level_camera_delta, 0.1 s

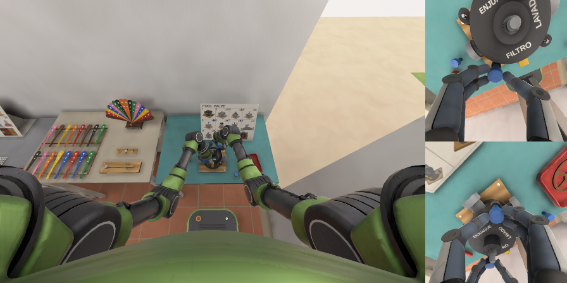R 51 897 476, 4 100 -2, 84 -5 -53, 21, tips 0 -20 145, 12 18 147, -12 18 146. L -50 898 369, -4 100 2, 82 4 -57, 21, tips 0 19 145, 12 -19 146, -12 -19 146. Base. Head 0 60. Camera 1819, 0 87 50, 100 0 0

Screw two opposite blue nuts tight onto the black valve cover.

R499500500500439501504t500499500i500501500m500502500 L500500501500441500504t500501500i500497500m500498500 B500500500 E499500
